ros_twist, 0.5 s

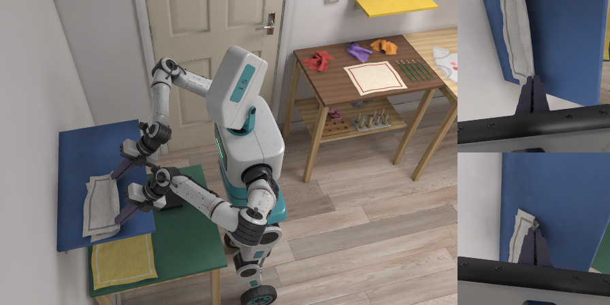R 544 43 1212, 70 -1 -71, -71 0 -70, 2. L 544 234 1212, 70 0 -71, -71 0 -70, 2. Base. Camera 378 1025 2419, -16 -63 -76, -97 24 1

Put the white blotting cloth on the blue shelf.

right_twist: {linear: {x: -0.048, y: -0.003, z: -0.003}, angular: {x: 0.00, y: 0.02, z: 0.00}}
right_gripper: {position: 0.004}
left_twist: {linear: {x: -0.048, y: -0.003, z: -0.006}, angular: {x: -0.01, y: 0.02, z: 0.01}}
left_gripper: {position: 0.003}
cmd_vel: {linear: {x: 0.000, y: 0.000}, angular: {z: 0.000}}
